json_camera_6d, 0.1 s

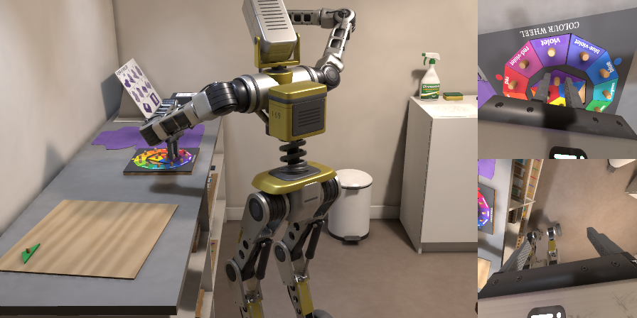R 141 -379 2264, 3 94 35, 83 -22 51, 110. L -268 -15 2236, 3 94 35, -41 33 -85, 28. Base. Camera 794, -3 -94 -35
{"right": {"position": [0.141, -0.379, 2.264], "rotation": [-0.558, -0.274, 0.783, 0.830, -0.218, 0.514], "gripper": 0.110}, "left": {"position": [-0.268, -0.015, 2.236], "rotation": [0.913, 0.118, -0.392, -0.408, 0.330, -0.851], "gripper": 0.028}, "base": [0.000, 0.000, 0.000]}

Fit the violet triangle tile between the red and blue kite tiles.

{"right": {"position": [0.141, -0.379, 2.264], "rotation": [-0.558, -0.274, 0.783, 0.830, -0.217, 0.514], "gripper": 0.110}, "left": {"position": [-0.268, -0.017, 2.235], "rotation": [0.912, 0.117, -0.393, -0.409, 0.328, -0.852], "gripper": 0.028}, "base": [0.000, 0.000, 0.000]}
